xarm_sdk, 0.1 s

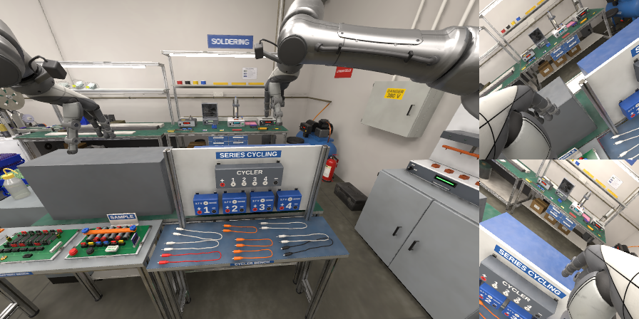R 651 -144 1384, 0 0 -100, 100 0 0, 74, tips 9 -10 133, 17 112 134, 7 47 80, -11 43 72. L 585 355 1342, 0 0 -100, -100 0 0, 104, tips 9 10 133, 25 -112 135, 6 -113 135, -11 -113 131. Base. Camera 145 -2 1485, 90 -7 -44, -8 -100 0
right.set_servo_cartesian([650.9, -144.2, 1384.4, -180.0, 0.3, 90.0])
right.set_gripper_position(604)
right.move_thumb(8.7, -10.1, 133.0)
right.move_index(16.7, 112.3, 133.9)
right.move_middle(6.6, 47.4, 80.1)
right.move_ring(-10.8, 43.1, 71.8)
left.set_servo_cartesian([584.9, 355.1, 1341.7, 179.9, -0.3, -90.0])
left.set_gripper_position(850)
left.move_thumb(8.8, 10.0, 133.1)
left.move_index(24.9, -112.4, 134.9)
left.move_middle(6.5, -112.6, 135.3)
left.move_ring(-11.3, -113.3, 131.3)
base.move(0.0, 0.0, 0.0)

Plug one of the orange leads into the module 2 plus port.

right.set_servo_cartesian([652.3, -146.5, 1383.4, -179.9, 0.1, 90.0])
right.set_gripper_position(605)
right.move_thumb(8.8, -9.9, 133.1)
right.move_middle(6.3, 46.9, 80.8)
right.move_ring(-10.8, 43.1, 71.6)
left.set_servo_cartesian([586.1, 353.0, 1341.7, 179.9, -0.1, -90.0])
base.move(-11.5, 29.4, -0.5)
